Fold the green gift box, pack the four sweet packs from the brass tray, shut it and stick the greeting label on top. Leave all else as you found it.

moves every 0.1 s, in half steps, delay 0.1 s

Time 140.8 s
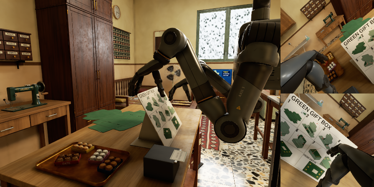C509 R558551513499600500409499541096t517487622i529606624m506607625r482607621e653553489 L507528422500600501591500459096t517513622i529394623m506393625r482393621e574552390

hold
R489476505500500503500t500506502i499494501m500494500r501494500e479504522
R471440514504500508500t500511502i499489501m500488500r501488500e441506539
R459416520506500509500t500512501i499489501m500488500r501488500e412504548
R456410520505500511500t500512500i499488500m500488500r501489500e408496564
R457408519505500511500t500510500i499488500m500488500r501488500e415484592
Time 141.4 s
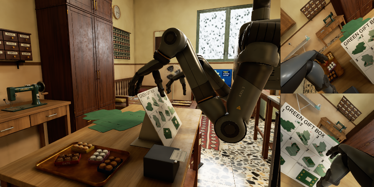C509 R552538516494600502409494541079t517499624i528594625m506595625r483595621e642554495 L507528422500600501591500459096t517513622i529394623m506393625r482393621e574552390

R457410519505500511500t500511500i499489500m500488500r501488500e415474585
R470432515504500508500t500513500i499489500m500488500r501488500e434478549
R487470505t500511500i499489500m500488500r501488500
R497494500t500510500i500495500m500495500r500495500
Rt500502500i500495500m500495500r500496500
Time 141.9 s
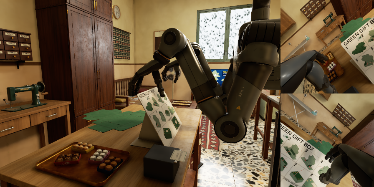C509 R544522520488599505410487541044t517516624i526576625m506576625r485576621e624550511 L507528422500600501591500459096t517513622i529394623m506393625r482393621e574552390

Rt500502500r500498500
Rt500501500i500497500m500498500
Ri500499500
R493498493502496501500t500502500
R479492481500492503500e490494517
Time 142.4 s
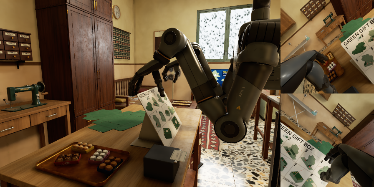C509 R544522520488599506410486541037t517519624i526573625m506574625r485574621e624550511 L507528422500600501591500459096t517513622i529394623m506393625r482393621e574552390

R462488463500484503500e477484535
R445486446500478503500e466474547
R435486432499474502500e458462559
R434490421500470497500e450448570
R437498419500472493500e447436575
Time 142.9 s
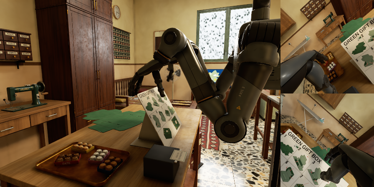C509 R531518506485599504404485523036t517520624i526573625m506574625r485574621e617544521 L507528422500600501591500459096t517513622i529394623m506393625r482393621e574552390

R446508427499476487500e446422577
R453518442498482482500e450408577
R461524465496492478500e455396574
R469522492497504476500e464392565
R474518516497514476500e474388557
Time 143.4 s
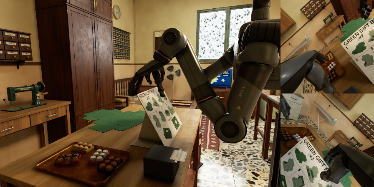C509 R518522491501600503400501508036t517520624i526573625m506574625r485574621e602522541 L507528422500600501591500459096t517513622i529394623m506393625r482393621e574552390

R477510535496520478500e484386550
R484502547494526481500e495396541
R487492552493528485500e502410531
R490488549493526490500e507426522
R492486539495522494500e507444515
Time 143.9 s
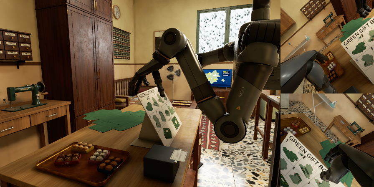C509 R514523502519598496406519529036t517520624i526573625m506574625r485574621e598494553 L507528422500600501591500459096t517513622i529394623m506393625r482393621e574552390

R496488527496516495500e506462509
R498494513498508499500
hold
R501502498500500500500
hold
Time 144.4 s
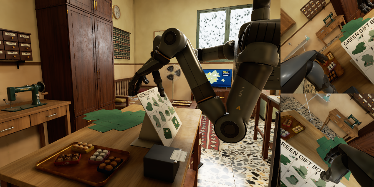C509 R513521506521597491410522537036t517520624i526573625m506574625r485574621e600485555 L507528422500600501591500459096t517513622i529394623m506393625r482393621e574552390

hold
R502522497t500506500i499494500m500495500r500494500
R505544493
R507554490i499494500m500495500r500494500
R507554490t500505500i499494500m500495500r501494500
R507554490t500505500i499494500m500495500r501494500
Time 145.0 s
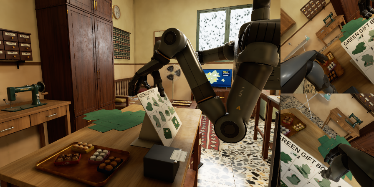C509 R514530505521597491410523537025t517526624i525566625m506568625r486567621e600489555 L507528422500600501591500459096t517513622i529394623m506393625r482393621e574552390

R506548492i499494500m500495500r501494500
R503530495t500505500i499493500m500495500r501494500
Rt500505500i499493500m500495500r501494500
Rt500505500i499493500m500495500r501494500
Rt500500499i499494499m500494499r501494500
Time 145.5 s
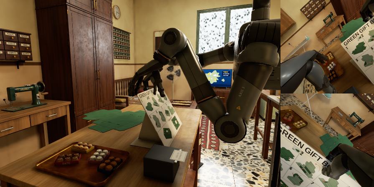C509 R515538504521597492410522537009t517532624i524556625m506560625r486558621e601494554 L507528422500600501591500459096t517513622i529394623m506393625r482393621e574552390

Rm500494500r500495499
Rm500495500
Rm500495500
Rt500507499i500497499m500500499r500496500
R507496497t501516496i499492497m500499498
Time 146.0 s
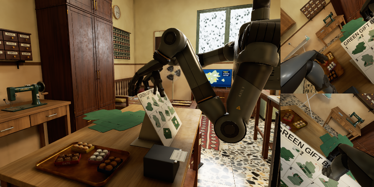C509 R515538504521597492410522537004t517532623i524551624m506552625r487552621e601494554 L507528422500600501591500459096t517513622i529394623m506393625r482393621e574552390

R515490493t502524492i499488495m500497497
R528484488t503523491i499486494r500494497
R538480485t503523491i499484493m500495498r501493497e515486510
R547476479
R552472478
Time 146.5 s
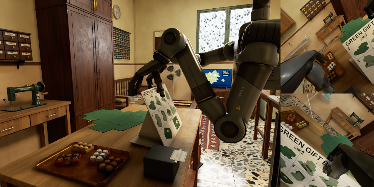C509 R523534500520598492410522537000t517536623i524550624m506551623r487550621e604491557 L507528422500600501591500459096t517513622i529394623m506393625r482393621e574552390

R549468479
R543462481t504524490
R529458486
R516458494
R507470497
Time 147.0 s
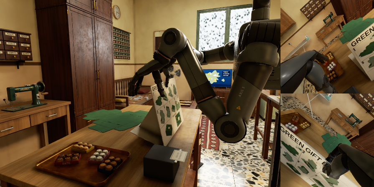C509 R532526496520598491410522537000t517536623i524550624m506550623r487549621e607489558 L507528422500600501591500459096t517513622i529394623m506393625r482393621e574552390

R501484498
hold
hold
hold
R501498506500502500500
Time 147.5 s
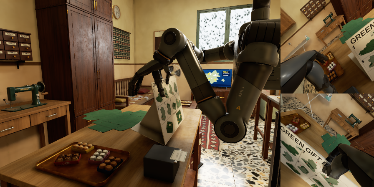C509 R533523496521597491410522537000t517536623i524550624m506550623r487549621e607487558 L507528422500600501591500459096t517513622i529394623m506393625r482393621e574552390

R504498512500504500500
R507498525501508498500m500498500
R509498536501510498500
R510498549500514500500
R511498557500518500500
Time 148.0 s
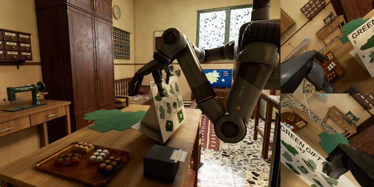C509 R534523502520597490412523543000t517536623i524550624m506550623r487549621e611486560 L507528422500600501591500459096t517513622i529394623m506393625r482393621e574552390

R514498566500520500500e552482517
R517498573500522500500e557480516
R520498583501526498500e555478512
R521498588501528498500e559476510
R522498594500528500500
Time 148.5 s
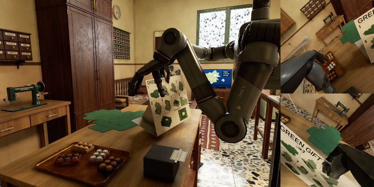C509 R538523522518597486424523560000t517536623i524550624m506550623r487549621e624482564 L507528422500600501591500459096t517513622i529394623m506393625r482393621e574551390

R524498598503530500500
R527498603503532500500
R528498606500534500500
R528498609500536500500
R531498608501536498500
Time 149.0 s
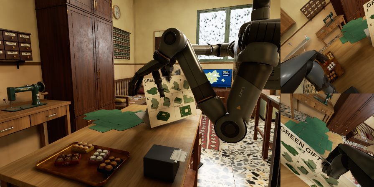C509 R545523550513597481445523580000t517536623i524550624m506550623r487549621e640475565 L507528422500600501591500459096t517513622i529394623m506393625r482393621e574551390

R531498608501534498500
R533496609503536500500
R534498608503536500500
R534498605502534501500
R533498602502534501500
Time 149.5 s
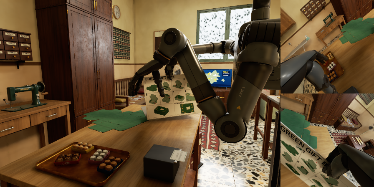C509 R553523579506597478474523594000t517536623i524550624m506550623r487549621e649470563 L507528422500600501591500459096t517513622i529394623m506393625r482393621e574551390

R531496598501534498500
R532498594501534498500e494500501
R531498588502532501500e494500501
R529496584502530501500e488506504
R526498577501528498500
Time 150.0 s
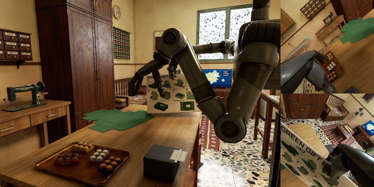C509 R561523605499597477504523597000t517536623i524550624m506550623r487548621e650469563 L507528422500600501591500459096t517513622i529394623m506393625r482393621e574552390

R523502571501526498500
R524504563503524500500
R521506557502522501500
R518508547502518501500
R514508539501514498500
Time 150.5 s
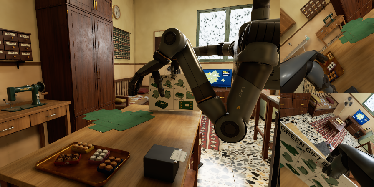C509 R567525623494597478526523594000t517536623i524550624m506550623r487548621e645473564 L507528422500600501591500459096t517513622i529394623m506393625r482393621e574551390

R510508531501512498500
R508506520500508500500
R506504512500506500500
R504500505
hold
